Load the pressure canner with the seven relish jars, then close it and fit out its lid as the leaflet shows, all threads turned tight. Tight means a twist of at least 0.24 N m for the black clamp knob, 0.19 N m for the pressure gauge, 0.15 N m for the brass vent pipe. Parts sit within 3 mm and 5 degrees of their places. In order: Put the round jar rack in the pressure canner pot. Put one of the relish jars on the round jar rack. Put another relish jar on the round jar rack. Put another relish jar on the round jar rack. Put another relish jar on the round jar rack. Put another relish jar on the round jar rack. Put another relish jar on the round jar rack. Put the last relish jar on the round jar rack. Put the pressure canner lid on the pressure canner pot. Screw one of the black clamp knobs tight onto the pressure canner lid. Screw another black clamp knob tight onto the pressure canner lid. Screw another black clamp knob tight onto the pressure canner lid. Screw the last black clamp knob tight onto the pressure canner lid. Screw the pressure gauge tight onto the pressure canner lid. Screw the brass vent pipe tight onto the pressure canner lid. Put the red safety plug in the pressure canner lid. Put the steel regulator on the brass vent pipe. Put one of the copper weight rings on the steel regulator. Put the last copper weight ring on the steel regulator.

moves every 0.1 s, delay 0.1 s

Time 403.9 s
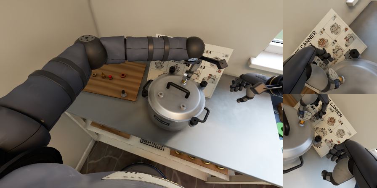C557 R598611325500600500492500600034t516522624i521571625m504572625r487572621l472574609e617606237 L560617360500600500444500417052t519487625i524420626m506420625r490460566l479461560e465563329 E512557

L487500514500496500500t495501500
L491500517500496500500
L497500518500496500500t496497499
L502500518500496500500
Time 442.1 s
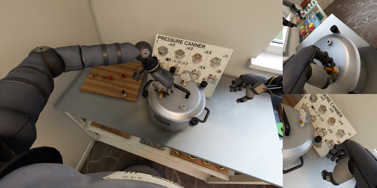C557 R598611325500600500492500600034t516522624i521571625m504572625r487572621l472574609e617606237 L527631340500600500410500543017t516470624i525439625m506438625r490460560l479460555e433572327 E512557

L501500501500517500500t503465484i496519492m500517492r500499497l500499498
L501500501500518500500l500499498
L501500501501518500500l500499498
L501500501501518500500r499499499e517497503
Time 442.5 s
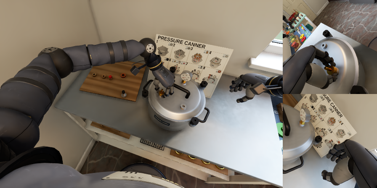C557 R598611325500600500492500600034t516522624i521571625m504572625r487572621l472574609e617606237 L527631340500600500423500564016t516470624i526440625m508438625r490459557l479459552e439573328 E512557

L501500501500517500500
L502500501500516500500
L502500501500515500500r500499499l500499499
L502500501500514500500
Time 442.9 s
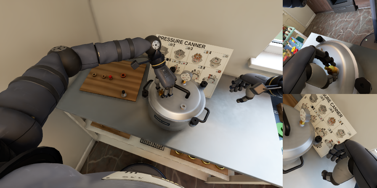C557 R598611325500600500492500600034t516522624i521571625m504572625r487572621l472574609e617606237 L527631340500600500438500578016t517470624i526440625m508438625r490458557l478459551e444572329 E512557

L502500501500512500500
L502500501500511500500
L502500501500509500500
L502500501501507500500
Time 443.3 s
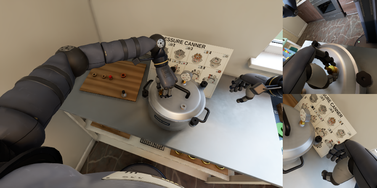C557 R598611325500600500492500600034t516522624i521571625m504572625r487572621l472574609e617606237 L527631340500600500453500588016t518470624i526439625m508438625r490458556l478458551e450572329 E512557

L502500501501504500500
L502500501500503500500
hold
hold
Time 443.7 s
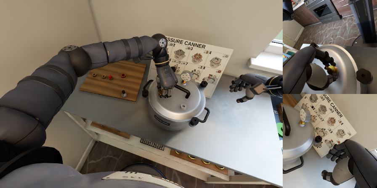C557 R598611325500600500492500600034t516522624i521571625m504572625r487572621l472574609e617606237 L527631340500600500458500591016t518470624i526439625m508438625r490458556l478458551e452572329 E512557

L506498492500494500500t500475491i496514495m498512495
L510497487500488500500t500492498i499504499m499504499e489498501
L516497494500487499500t500499499i500498500m500498500
L518498505500487499500t500497499i501494501m501494501
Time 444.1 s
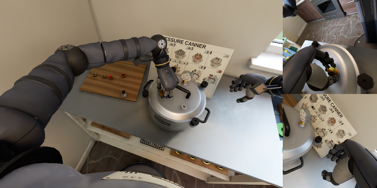C557 R598611325501600500492500600034t516522624i521571625m504572625r487572621l472574609e618606236 L530630338500600500446500584021t519477625i526441625m507441624r490458556l478458551e450571328 E512557

L507498514500486500500t499497499i501494501m501493501
L489499517500486500500t500499499i501494500m501494500
L474500504500486500500t499502500i499494500m500495500r500502503l500501501
L471501485500486500500t498501500m499497500r500502506l501502505
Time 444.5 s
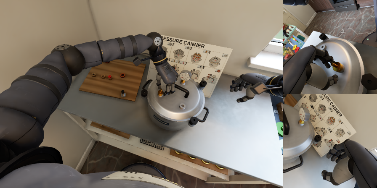C557 R597611325500600500492500600034t516522624i521571625m504572625r487572621l472574609e616606237 L527629344500600500432500574027t518475624i527431626m508433625r490458556l478458551e445571329 E511557

L487501475500486500500i497502499r500501505l500502504
L507501475500487500500i497502499m499503500r500500503l501501506e487498498
L521500490500487500500i499501500m499504500r500500502
L523500508500487500500t499500500m500501500r500500502l501501504
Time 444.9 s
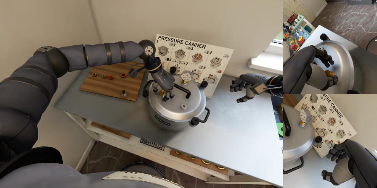C557 R598611325501600500492500600034t516522624i521571625m504572625r487572621l472574609e618606237 L527630335500600500419500559030t516476624i523431625m506431625r490459562l478461557e436572328 E512557

L517500520500486500500r500500502l500500502
L509500525500486499500t492495500r500500502l500500501
L493501522500487499500t489489499r500500502
R502501501 L481501512500488500500t493489499r500500502
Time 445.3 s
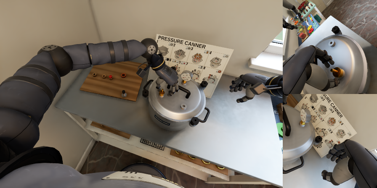C557 R598611325500600500492500600034t516522624i521571625m504572625r487572621l472574609e617606236 L530630343500600500408500539030t515477625i524431625m507432625r490459565l478461559e436571328 E512557

L485501496501492500500t499497499
L497502482t501501500e491497499
L501502483500499500500
L502500494t502502500
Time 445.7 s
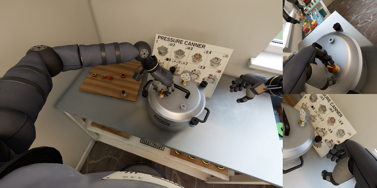C557 R598611325500600500492500600034t516522624i521571625m504572625r487572621l472574609e618606237 L527630340500600501405500532028t514474624i524431625m507432625r490459566l479461559e430570327 E512557

Lt501501500
R500500501
hold
hold
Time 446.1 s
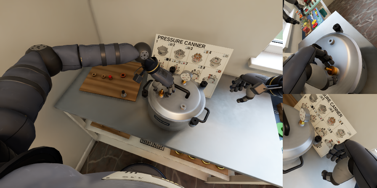C557 R598611325500600500492500600034t516522624i521571625m504572625r487572621l472574609e617606236 L527630340500600500405500531028t515475624i524431625m507432625r490459566l479461559e430570327 E512557

hold
L500500500
Lt500496500i500505500m500505500
hold
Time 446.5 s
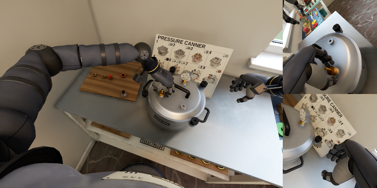C557 R598611325500600500492500600034t516522624i521571625m504572625r487572621l472574609e617606237 L527630340500600500405500531028t515475624i524432625m507432625r490459566l479461559e430570327 E512557

Lt500496500i500505500m500505500
Lt500501500i500505500m500505500
Li500505500m499500500
Lt501493499i499503499m500503499
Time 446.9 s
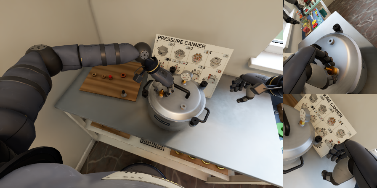C557 R598611325500600500492500600034t516522624i521571625m504572625r487572621l472574609e617606237 L527630340500600500405500531022t515474624i524438626m506437626r490459566l479461559e430570327 E512557

Lt502477493i498508497m499509496r500500498l500500498
Lt503471490i498511496m499512495r500500497l501500497
Li498512496
Li498513496m500513495r500500497l501499497
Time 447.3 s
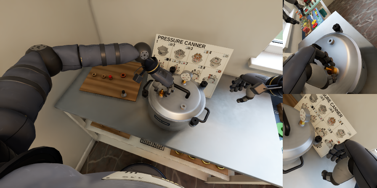C557 R598611325500600500492500600034t516522624i521571625m504572625r487572621l472574609e617606237 L527630340500600500405500531017t515471624i524438625m505438625r490460564l479461557e430570327 E512557

L500500500500503500500r500500497
L500500500500507500500i498513495l500500498
L500500500500511500500r500500497l500500498
L500500500500515500500
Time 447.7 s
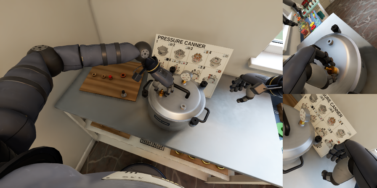C557 R598611325500600500492500600034t516522624i521571625m504572625r487572621l472574609e617606237 L526630340500600500407500538017t515471624i524439625m506439625r490460561l479460554e431570327 E512557

L500500500500517500500r500499497l500499498
L501500500500518500500
L501500500500518500500
L501500500500518500500m500511494r500499498l500499499
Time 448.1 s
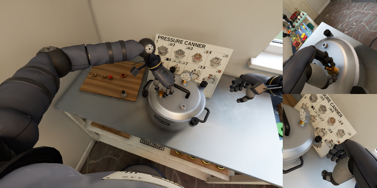C557 R598611325500600500492500600034t516522624i521571625m504572625r487572621l472574609e617606237 L527630340501600500422500562017t517471624i525438625m506439625r490459557l479459552e438572328 E512557

L501500500500517501500t501470489i497515495m499512494
L501500500500516501500t500467486i496517493m499514493r499499499l500499499e517497502
L501500500500514500500t500464484i496519493m499515493r499499499
L501500500500512500500i497520492
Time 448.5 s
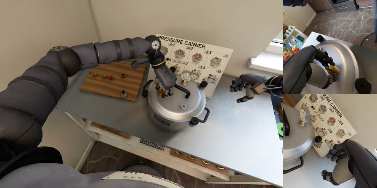C557 R598611325500600500492500600034t516522624i521571625m504572625r487572621l472574609e617606237 L527631340500600500438500579016t519470624i523438625m505441624r490458556l478458551e445572329 E512557

L501500500500511500500t499464484
L501500500500509500500t498465484
L501500500500507500500
L501500500500504500500
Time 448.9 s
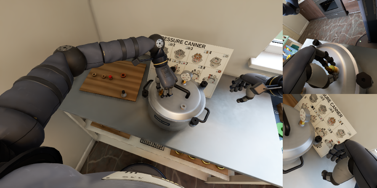C557 R598611325500600500492500600034t516522624i521571625m504572625r487572621l472574609e617606237 L527631340500600500449500586015t520469624i526438625m504441624r490457556l478458551e449572329 E512557

Lt496466484
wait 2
Lt497469487i495518493m501513493
Lt497485495i498508497m501506497
Lt500501500i501500500m500499500
Lt500502500i501499500m500498500
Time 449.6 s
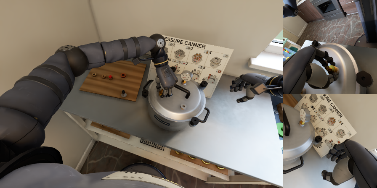C557 R598611325500600500492500600034t516522624i521571625m504572625r487572621l472574609e617606237 L527631340500600500450500587016t520470624i526437626m505440625r490457556l478458551e449572329 E512557

L501500500t499502500i500497500m499497500
Lt499503500i500496500m499496500
Lt497508500i499491500m500490501r500502502l500501501
Lt496508500i498493500m502491501r500502506l501502505
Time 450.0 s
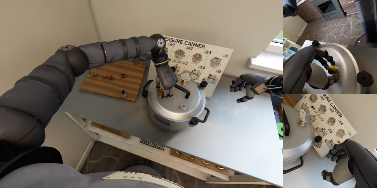C557 R598611325500600500492500600034t516522624i521571625m504572625r487572621l472574609e617606237 L527631340500600500450500587027t519475624i526432626m504434625r490458556l478458551e449572329 E512557

Lt496504500r500501505l500501503
Lr500500503l501502505
Lt499499500r500500505l501501504
L500500500500499500500
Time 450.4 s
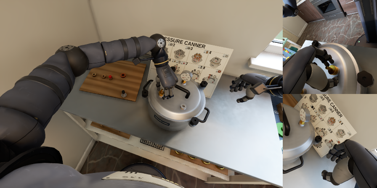C557 R598611325500600500492500600034t516522624i521571625m504572625r487572621l472574609e617606237 L527631340500600500450500587037t516480624i524427626m506428626r490459561l478460556e449572329 E512557

L500499500500496500500r500501503
L499499499500490500500r500500502l500500501
L499500499500485500500l500500501e484499500
L499500499500481500500m501499500
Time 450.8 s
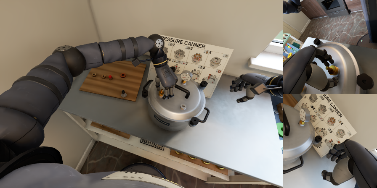C557 R598611325500600500492500600034t516522624i521571625m504572625r487572621l472574609e617606237 L527630340500600500442500581036t516479624i524427626m506428626r490460566l479461559e447572329 E512557

L499500500500477500500
L499500500500474500500
L499500499500474500500
L499500499500477499500e479495498
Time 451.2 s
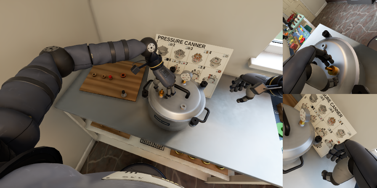C557 R598611325500600500492500600034t516522624i521571625m504572625r487572621l472574609e617606237 L527630340499600500415500553037t516479624i524427626m507427626r490460566l479461559e436572328 E512557

L499500499500481499500
L499499499500486500500
L500500499500491500500
L500500500500495500500
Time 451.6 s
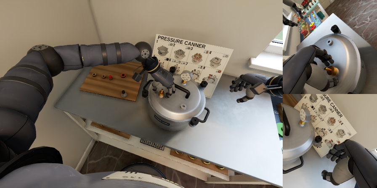C557 R598611325500600500492500600034t516522624i521571625m504572625r487572621l472574609e617606237 L527630340500600500406500533037t516479624i524427626m507427626r490460566l479461559e431570327 E512557

hold
hold
Lt499499501i500503500m500503500
Lt499496501i500506500m500506500
Lt499495500
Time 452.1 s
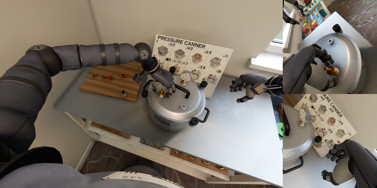C557 R598611325500600500492500600034t516522624i521571625m504572625r487572621l472574609e617606237 L527630340500600500405500532035t515479625i524429626m507429626r490460566l479461559e430570327 E512557

Lt500493500i499506500m500506500
Lt500493500i500506500m500506500
Li500506500m500506500
Lt500500499i500506499
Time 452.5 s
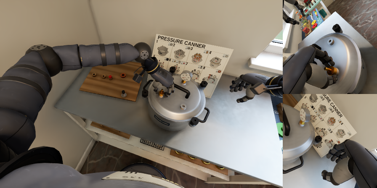C557 R598611325500600500492500600034t516522624i521571625m504572625r487572621l472574609e617606237 L527630340500600500405500532021t515473625i524437626m507436626r490460566l479461559e430570327 E512557

Lt500494498i499503499m500503498
Lt502479494i498508497m499509496r500500498l500500499
Lt504466487i497514495m499515493r500500497l501500497
Lt505460482i497518493m499519491
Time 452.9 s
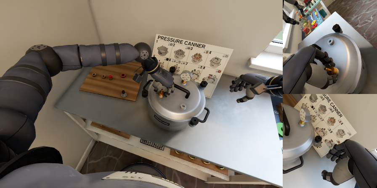C557 R598611325500600500492500600034t516522624i521571625m504572625r487572621l472574609e617606237 L526631340500600500405500532018t515472625i524439625m506437626r490460565l478461559e430570327 E512557

Lt504466486i498516494m499517492r500500497l501499497
Lt503467486r500500497
L501500500500503500500t503466486l500500498
L501500500500508500500t503465485r500500497l500500498
